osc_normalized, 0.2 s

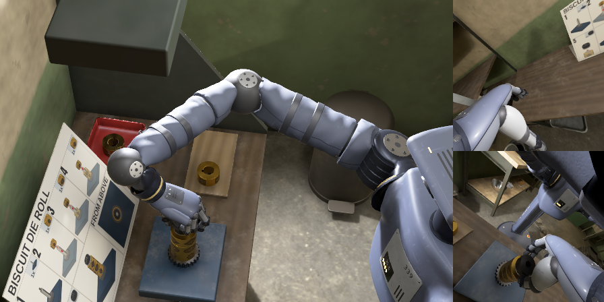R 497 -241 172, 0 0 -100, -94 35 0, 40, tips 14 18 125, 24 74 126, 7 74 127, -10 40 66, -22 39 60. L 488 250 272, 0 0 -100, -100 0 0, 96, tips 15 12 123, 21 -106 124, 4 -106 125, -13 -107 122, -28 -104 102. Base. Camera 654 611 1520, -17 -59 -79, -97 24 3

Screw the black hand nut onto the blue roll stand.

[0.000, -0.003, 0.003, -0.004, -0.001, -0.367, 0.47, 0.010, 0.059, -0.022, -0.007, -0.004, -0.015, -0.005, 0.001, -0.019, 0.000, -0.001, -0.013, 0.003, 0.002, -0.007, 0.000, 0.000, 0.000, 0.000, 0.000, 0.000, -1.00, 0.000, 0.000, 0.000, 0.000, 0.000, 0.000, 0.000, 0.000, 0.000, 0.000, 0.000, 0.000, 0.000, 0.000, 0.000, 0.000, 0.000, 0.000]
